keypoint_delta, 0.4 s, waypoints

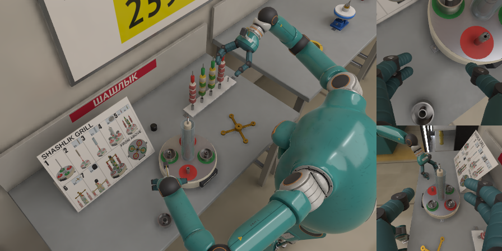R 150 881 933, -62 47 -62, -71 0 71, 74, tips 0 -46 146, 12 44 147, -12 46 146. L -75 1212 626, -7 85 53, 99 -1 14, 79, tips 0 49 145, 12 -48 146, -12 -48 146. Base. Camera 1334, 0 80 60, 100 0 0

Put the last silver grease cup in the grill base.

R500500500503500497497500503t500500500i500500500m500501500 L538536416437501522462503434t500500500i500500500m500499500 B500500500
